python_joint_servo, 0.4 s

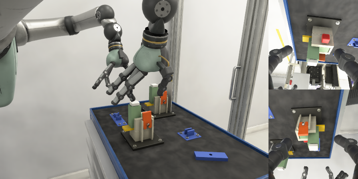R joints 131 66 -113 125 -73 26 -20, 446 -245 212, 9 31 -95, -99 12 -5, 69, tips 0 -44 145, 23 102 129, 0 43 147, -23 102 129. L joints 98 30 -85 108 -70 17 -12, 476 -20 177, -6 -45 -89, 99 -10 -2, 69, tips 0 44 144, 23 -103 129, 0 -42 146, -23 -103 129. Torso joints 820. Base. Camera 160 -670 370, 48 83 -27, 87 -50 0
right.servo_j([2.284, 1.145, -1.973, 2.184, -1.279, 0.457, -0.347])
right.gripper.move(0.069)
right.move_thumb(0.000, -0.044, 0.145)
right.move_index(0.023, 0.102, 0.129)
right.move_middle(0.000, 0.043, 0.147)
right.move_ring(-0.023, 0.102, 0.129)
left.servo_j([1.705, 0.527, -1.483, 1.884, -1.223, 0.299, -0.205])
left.gripper.move(0.069)
left.move_thumb(0.000, 0.044, 0.144)
left.move_index(0.023, -0.103, 0.129)
left.move_middle(0.000, -0.042, 0.146)
left.move_ring(-0.023, -0.103, 0.129)
torso.move(0.820)
base.move(0.000, 0.000, 0.000)

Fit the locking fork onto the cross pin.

finish()
